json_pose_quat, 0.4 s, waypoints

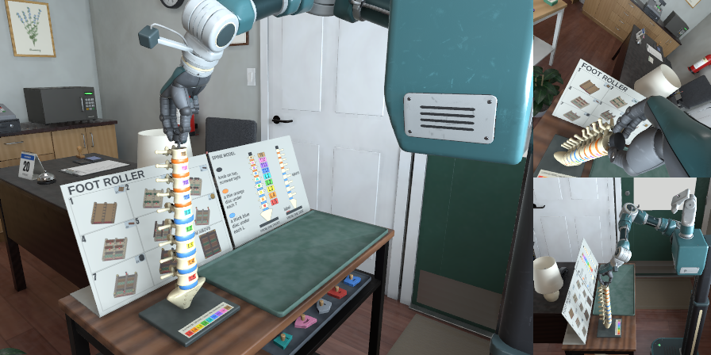R 510 139 405, -1 1 -100, 98 -18 -1, 19, tips 17 29 124, 24 62 125, 6 63 125, -10 43 56, -22 42 51. Base. Camera -90 606 522, 61 -75 -27, -78 -63 -1
{"arm": {"position": [0.510, 0.139, 0.405], "rotation": [0.006, -0.768, -0.640, -0.001], "gripper": 0.019, "thumb": [0.017, 0.029, 0.124], "index": [0.024, 0.062, 0.125], "middle": [0.006, 0.063, 0.125], "ring": [-0.010, 0.043, 0.056], "little": [-0.022, 0.042, 0.051]}, "base": [0.000, 0.000, 0.000]}

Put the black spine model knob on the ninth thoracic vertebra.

{"arm": {"position": [0.510, 0.136, 0.404], "rotation": [0.003, -0.962, -0.273, 0.003], "gripper": 0.004, "thumb": [0.015, 0.042, 0.120], "index": [0.023, 0.056, 0.123], "middle": [0.006, 0.057, 0.123], "little": [-0.021, 0.041, 0.051]}}
